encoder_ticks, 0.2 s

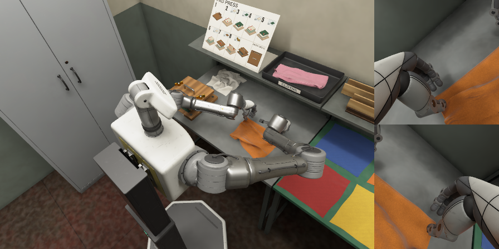R joints 63 43 -94 90 30 -48 84, 705 -148 824, -4 0 -100, 99 12 -4, 26, tips 15 30 134, 25 72 135, 7 72 135, -11 43 71. L joints 46 26 -64 85 20 -66 65, 702 59 822, -2 1 -100, -99 11 2, 26, tips 15 -30 134, 25 -73 135, 7 -71 135, -11 -44 71. Torso joints 793. Base. Camera -182 -551 2050, 37 53 -76, 71 -69 -14
2759,2538,984,3075,2392,1504,3009,26,15,30,134,25,72,135,7,72,135,-11,43,71,2574,2342,1316,3010,2280,1302,2788,26,15,-30,134,25,-73,135,7,-71,135,-11,-44,71,793,0,0,2048

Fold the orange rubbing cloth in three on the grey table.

2750,2529,987,3059,2384,1503,3017,23,15,32,133,25,70,135,7,70,135,-11,44,71,2571,2334,1315,2991,2274,1311,2791,24,15,-33,133,25,-73,135,7,-69,135,-11,-44,71,793,0,0,2048
